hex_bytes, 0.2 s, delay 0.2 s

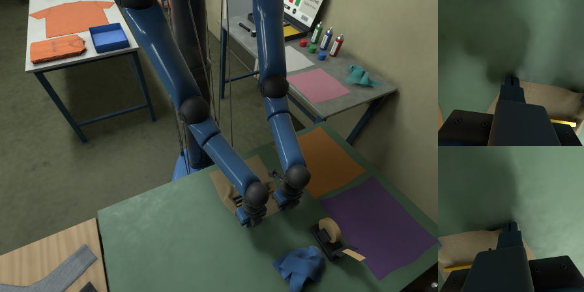R 121 836 308, 0 100 0, -91 0 -42, 2. L 258 836 373, 0 100 0, -90 0 -43, 2. Base. Camera 1007, 1 78 63, 100 -2 0

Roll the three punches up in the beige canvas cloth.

7F37F37C07FB7EC7FFFFF7F67FD7CD800800800F5F800800800
